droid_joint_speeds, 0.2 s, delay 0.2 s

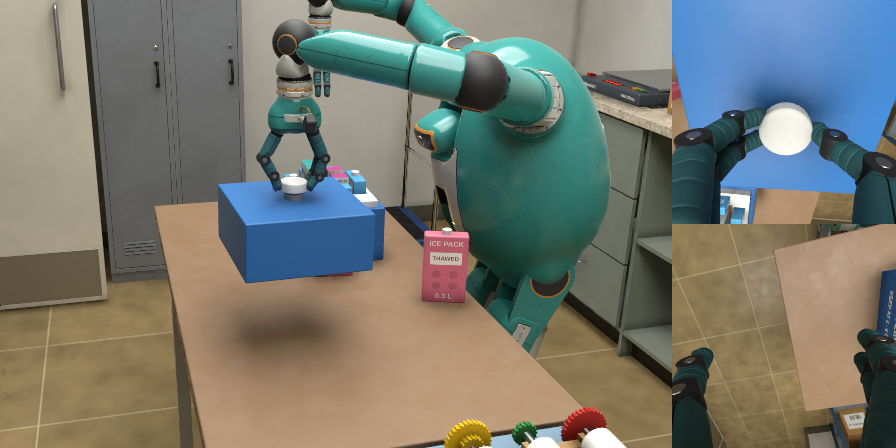R joints 87 102 -58 111 110 -99 -56, 371 -399 1097, 0 0 -100, 0 100 0, 126, tips 0 -75 146, 12 74 147, -12 74 147. L joints 100 82 -74 85 -76 98 38, 496 389 1084, 0 -1 -100, 98 21 0, 37, tips 0 30 145, 12 -23 146, -12 -24 147. Torso joints 472. Base. Camera 597 1744 1504, -12 -93 -34, -99 12 1

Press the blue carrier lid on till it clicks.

[-0.01, 0.00, 0.00, 0.00, 0.00, 0.01, 0.00, 0.00, 0.000, 0.000, 0.000, 0.000, 0.000, 0.000, 0.000, 0.000, 0.000, 0.20, -0.23, 0.05, 0.37, 0.15, 0.06, 0.59, 0.82, 0.000, 0.000, 0.000, 0.000, 0.000, 0.000, 0.000, 0.000, 0.000, 0.002, 0.000, 0.000, 0.00]
